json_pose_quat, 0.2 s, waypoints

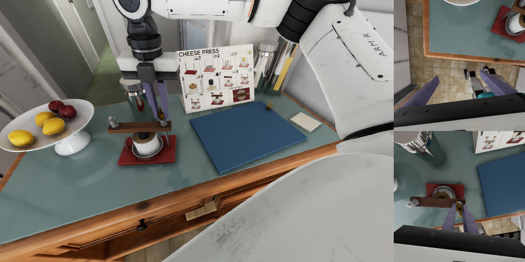R 483 -123 183, 0 0 -100, -55 -84 0, 19. L 347 272 229, 0 0 -100, 0 -100 0, 128. Base. Head -31 46. Camera 139 -41 456, 59 -36 -72, -52 -86 0
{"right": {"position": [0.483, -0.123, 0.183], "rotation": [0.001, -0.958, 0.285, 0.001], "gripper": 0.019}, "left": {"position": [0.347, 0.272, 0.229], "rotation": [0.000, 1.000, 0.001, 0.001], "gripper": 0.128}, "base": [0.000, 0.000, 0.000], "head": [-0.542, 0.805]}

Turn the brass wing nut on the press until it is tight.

{"right": {"position": [0.483, -0.123, 0.184], "rotation": [0.002, -0.865, 0.501, 0.005], "gripper": 0.011}}
